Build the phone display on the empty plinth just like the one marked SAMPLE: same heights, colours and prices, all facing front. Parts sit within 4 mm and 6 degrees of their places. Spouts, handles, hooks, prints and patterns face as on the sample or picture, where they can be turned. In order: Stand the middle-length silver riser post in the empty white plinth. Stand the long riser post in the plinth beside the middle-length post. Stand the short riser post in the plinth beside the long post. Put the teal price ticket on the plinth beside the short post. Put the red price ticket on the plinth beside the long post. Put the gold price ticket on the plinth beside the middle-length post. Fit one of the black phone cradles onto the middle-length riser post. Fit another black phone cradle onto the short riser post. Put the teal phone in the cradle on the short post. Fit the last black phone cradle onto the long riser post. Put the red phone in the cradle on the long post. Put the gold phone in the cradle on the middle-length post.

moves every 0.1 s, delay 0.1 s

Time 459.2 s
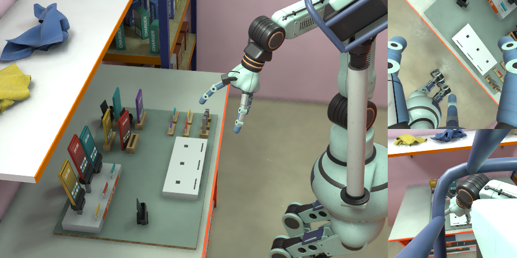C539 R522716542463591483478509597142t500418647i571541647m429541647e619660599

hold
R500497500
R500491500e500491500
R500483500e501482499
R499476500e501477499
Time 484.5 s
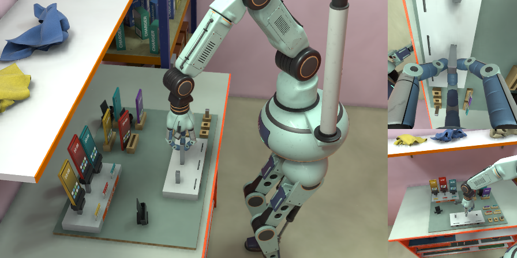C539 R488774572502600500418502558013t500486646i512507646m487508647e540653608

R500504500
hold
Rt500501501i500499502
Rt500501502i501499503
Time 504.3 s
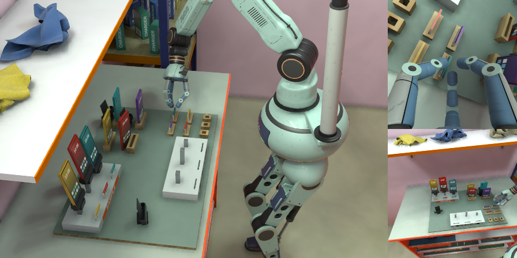C539 R478783644491576436401500515018t500483647i514508646m485508647e527663660

R499507499
R499514499
R499516500
R499515500
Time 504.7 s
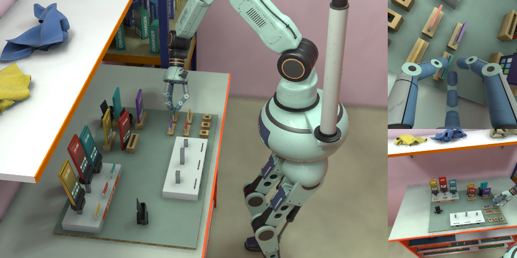C539 R478788643491576436401500515018t500483647i514508646m485508647e524666661

R500513500
R500510500
hold
R501502500
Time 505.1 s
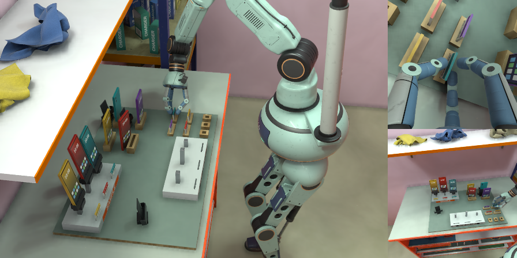C539 R478792643491577436401500515018t500483647i514508646m485508647e522669662

hold
hold
Rt500505500i496498500m505496499
hold
Rt500505500i496498500m505496499
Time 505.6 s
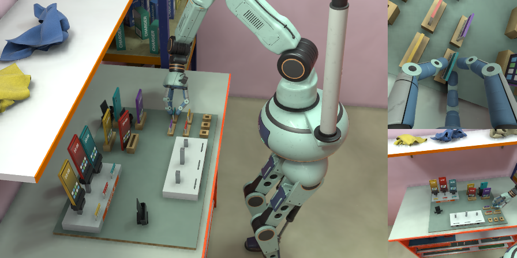C539 R478792644491577436401500515014t500486647i513508646m487509647e522669662

Rt500500499i496497500m505495499
Rt500500499i496497500m505497499
R499500500t500499500i496497500m504498500
Ri495497500m504498500
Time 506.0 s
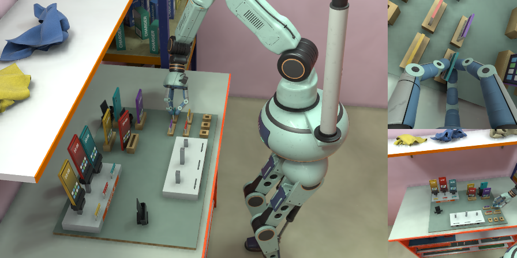C539 R478792643491577436401500515005t500486646i508505647m493504647e522669662

Ri498499499m501499500
Rt500512494i485492490m514492490
Rt500523486i473484476m527485476
Rt500529479i466481465m534481465
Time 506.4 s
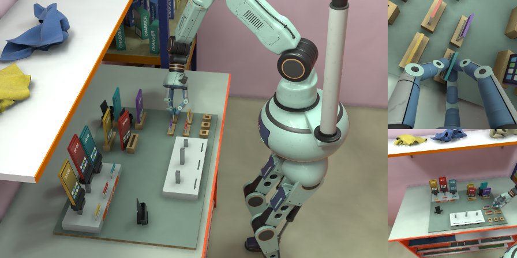C539 R478792643491577436401500515001t500488646i506503646m495503646e522669662

Rt500528481i467481467m532482467
Rm532482468
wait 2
R500491500
R500483499500500501500
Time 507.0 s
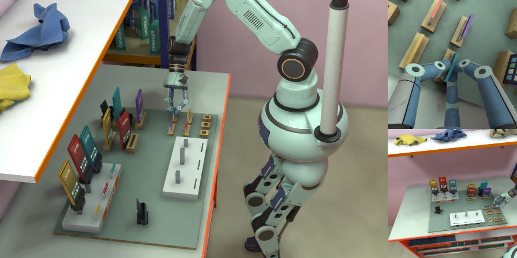C539 R478792643491577436401500515000t500489645i505503645m495502645e523668661

R502482496
R504485491501500501500
R509484481
R515482470501501500500
